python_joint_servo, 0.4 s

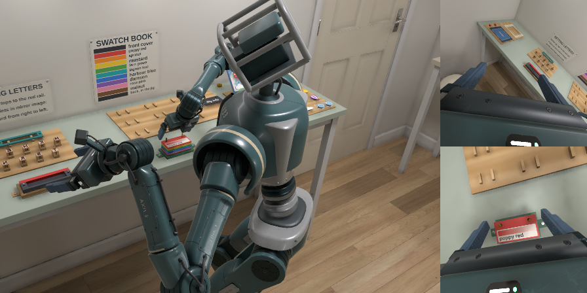R joints 94 41 -106 133 -122 98 127, 395 -188 73, 43 -30 -85, -56 -83 0, 110. L joints -15 62 65 136 77 -86 -149, 367 429 314, 88 0 -48, 9 -98 17, 110. Torso joints 376. Base. Camera -222 1080 934, 27 -79 -54, -93 -37 7
right.servo_j([1.640, 0.723, -1.845, 2.323, -2.132, 1.708, 2.218])
right.gripper.move(0.110)
left.servo_j([-0.255, 1.074, 1.141, 2.372, 1.337, -1.503, -2.607])
left.gripper.move(0.110)
torso.move(0.376)
base.move(0.000, 0.000, 0.000)

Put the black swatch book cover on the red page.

right.servo_j([1.751, 0.986, -1.834, 2.380, -2.088, 1.655, 1.998])
left.servo_j([-0.255, 1.075, 1.142, 2.372, 1.337, -1.503, -2.607])
